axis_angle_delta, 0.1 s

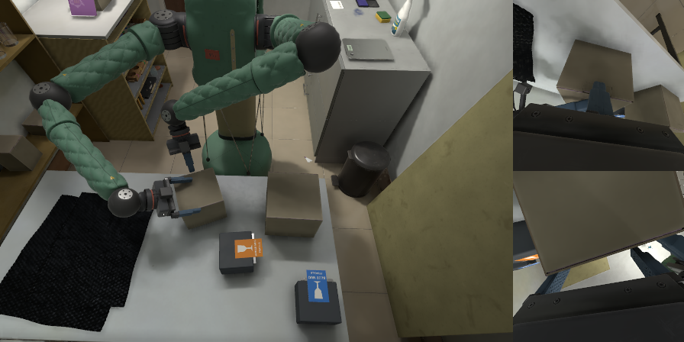R 788 -47 892, -39 82 -41, -92 -38 12, 110. L 673 -74 884, 53 21 -82, -38 93 0, 0. Base. Camera 1210 181 1657, -57 -1 -82, -4 100 1

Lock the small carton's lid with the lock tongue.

right position: 0.3 0.1 1.0; rotation: -0.08 -0.97 0.21 1.0
left position: -1.4 -0.7 3.1; rotation: 0.52 -0.85 -0.12 0.2; gripper: 0.1
base: 0.0 0.0 0.0
